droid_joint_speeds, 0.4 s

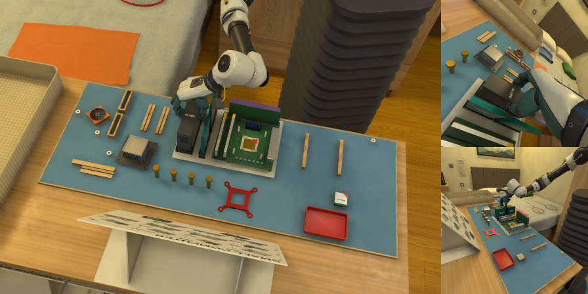R joints -4 50 95 14 -103 111, 315 -596 98, 2 -1 -100, -35 -94 0, 34, tips 15 23 124, 23 72 125, 6 72 125, -10 43 56, -22 42 51. Torso joints 454. Base. Camera 1094 -679 1113, -54 12 -83, 15 99 5

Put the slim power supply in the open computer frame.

[0.01, -0.05, -0.05, -0.06, 0.04, -0.03, 0.80, 0.000, 0.000, 0.000, 0.000, 0.000, 0.000, 0.000, 0.000, 0.000, 0.000, 0.000, 0.000, 0.000, 0.000, 0.000, 0.000, 0.000, 0.000, 0.000]
